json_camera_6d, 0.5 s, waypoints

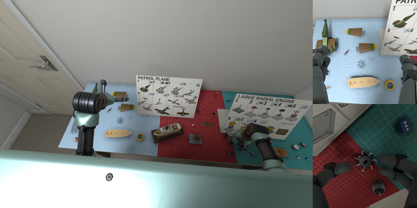R 505 255 833, 0 51 86, 74 58 -34, 48, tips 0 -33 130, 12 32 130, -12 32 130. L -228 -34 652, -1 -12 99, 99 13 3, 126, tips 0 75 145, 12 -74 147, -12 -74 147. Base. Camera 863, 0 -51 -86
{"right": {"position": [0.505, 0.255, 0.833], "rotation": [0.670, -0.640, 0.375, 0.742, 0.577, -0.340], "gripper": 0.048, "thumb": [0.000, -0.033, 0.130], "index": [0.012, 0.032, 0.130], "middle": [-0.012, 0.032, 0.130]}, "left": {"position": [-0.228, -0.034, 0.652], "rotation": [0.128, -0.984, -0.121, 0.992, 0.125, 0.026], "gripper": 0.126, "thumb": [0.000, 0.075, 0.145], "index": [0.012, -0.074, 0.147], "middle": [-0.012, -0.074, 0.147]}, "base": [0.000, 0.000, 0.000]}

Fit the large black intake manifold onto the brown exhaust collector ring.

{"right": {"position": [0.505, 0.264, 0.847], "rotation": [0.671, -0.642, 0.372, 0.742, 0.577, -0.343], "gripper": 0.048, "thumb": [0.000, -0.033, 0.130], "index": [0.012, 0.032, 0.130], "middle": [-0.012, 0.032, 0.130]}, "left": {"position": [-0.228, -0.034, 0.652], "rotation": [0.127, -0.984, -0.122, 0.992, 0.125, 0.025], "gripper": 0.126, "thumb": [0.000, 0.075, 0.145], "index": [0.012, -0.074, 0.147], "middle": [-0.012, -0.074, 0.147]}, "base": [0.000, 0.000, 0.000]}
